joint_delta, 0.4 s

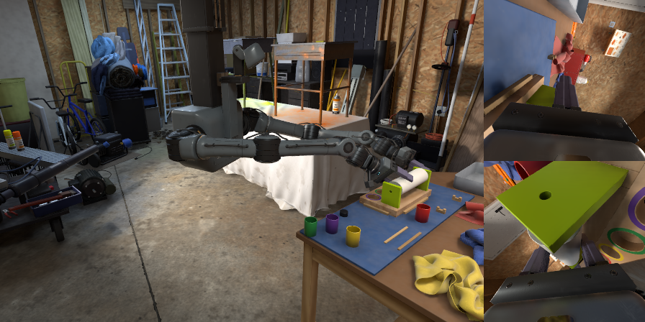R joints 93 -11 -100 39 -31 -16 50, 782 164 100, 78 37 -51, -60 23 -76, 59. L joints 67 39 -52 51 -26 7 -30, 844 340 97, 89 -39 -25, 24 -8 97, 0. Torso joints 178. Base. Camera 869 -1061 613, -52 78 -35, 84 55 -4

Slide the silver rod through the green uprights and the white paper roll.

R499500500500505501499490 L515493493462491527490500 B500500500
